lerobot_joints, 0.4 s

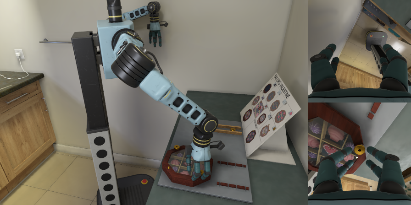R joints 59 101 -104 106 -96 51 -82, 244 -512 64, -9 0 -100, -4 -100 0, 32, tips 18 -24 131, 19 24 131, -19 24 131, -19 -24 131. L joints 82 95 -60 129 -75 107 -53, 322 359 376, 0 0 -100, 0 -100 0, 106, tips 19 61 131, 19 -61 131, -19 -61 131, -19 61 131. Torso joints 840. Base. Camera -32 -1072 662, 20 87 -44, 97 -24 -4
{"right_j1.pos": 59.4, "right_j2.pos": 101.5, "right_j3.pos": -103.8, "right_j4.pos": 106.0, "right_j5.pos": -96.3, "right_j6.pos": 51.3, "right_j7.pos": -81.9, "right_grip.pos": 28, "right_thumb_x.pos": 18.1, "right_thumb_y.pos": -24.1, "right_thumb_z.pos": 130.9, "right_index_x.pos": 18.6, "right_index_y.pos": 23.9, "right_index_z.pos": 131.3, "right_middle_x.pos": -18.6, "right_middle_y.pos": 23.8, "right_middle_z.pos": 130.7, "right_ring_x.pos": -18.6, "right_ring_y.pos": -23.9, "right_ring_z.pos": 130.8, "left_j1.pos": 82.5, "left_j2.pos": 94.5, "left_j3.pos": -60.0, "left_j4.pos": 129.4, "left_j5.pos": -74.9, "left_j6.pos": 107.0, "left_j7.pos": -52.6, "left_grip.pos": 95, "left_thumb_x.pos": 18.8, "left_thumb_y.pos": 61.0, "left_thumb_z.pos": 131.3, "left_index_x.pos": 18.6, "left_index_y.pos": -61.1, "left_index_z.pos": 131.0, "left_middle_x.pos": -18.6, "left_middle_y.pos": -61.2, "left_middle_z.pos": 131.2, "left_ring_x.pos": -18.6, "left_ring_y.pos": 61.1, "left_ring_z.pos": 131.2, "t1.pos": 839.7, "forward.pos": 0.0, "left.pos": 0.0, "turn_left.pos": 0.0}

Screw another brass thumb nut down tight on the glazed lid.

{"right_j1.pos": 60.5, "right_j2.pos": 101.5, "right_j3.pos": -104.7, "right_j4.pos": 106.2, "right_j5.pos": -102.7, "right_j6.pos": 50.1, "right_j7.pos": -135.8, "right_grip.pos": 28, "right_thumb_x.pos": 18.1, "right_thumb_y.pos": -24.7, "right_thumb_z.pos": 130.9, "right_index_x.pos": 18.6, "right_index_y.pos": 24.7, "right_index_z.pos": 131.1, "right_middle_x.pos": -18.6, "right_middle_y.pos": 23.5, "right_middle_z.pos": 130.8, "right_ring_x.pos": -18.6, "right_ring_y.pos": -23.9, "right_ring_z.pos": 130.8, "left_j1.pos": 82.5, "left_j2.pos": 94.6, "left_j3.pos": -60.1, "left_j4.pos": 129.4, "left_j5.pos": -75.0, "left_j6.pos": 106.9, "left_j7.pos": -52.6, "left_grip.pos": 95, "left_thumb_x.pos": 18.9, "left_thumb_y.pos": 60.8, "left_thumb_z.pos": 131.3, "left_index_x.pos": 18.6, "left_index_y.pos": -61.2, "left_index_z.pos": 130.9, "left_middle_x.pos": -18.6, "left_middle_y.pos": -61.4, "left_middle_z.pos": 131.2, "left_ring_x.pos": -18.6, "left_ring_y.pos": 60.7, "left_ring_z.pos": 131.1, "t1.pos": 840.0, "forward.pos": 0.0, "left.pos": -0.1, "turn_left.pos": 0.0}
